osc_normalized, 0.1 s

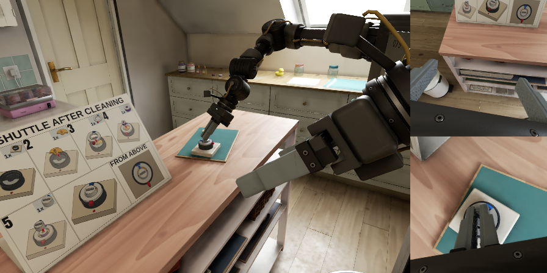R 624 -227 921, 57 31 -77, 48 -88 0, 6. L 452 358 1155, 73 -25 -63, -46 -86 -20, 110. Base. Camera 489 621 1318, 14 -90 -42, -99 -13 -5

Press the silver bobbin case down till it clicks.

[0.000, -0.001, 0.027, 0.000, 0.000, 0.000, 0.86, 0.000, 0.000, 0.000, 0.000, 0.000, 0.000, -1.00, 0.000, 0.000, 0.000]
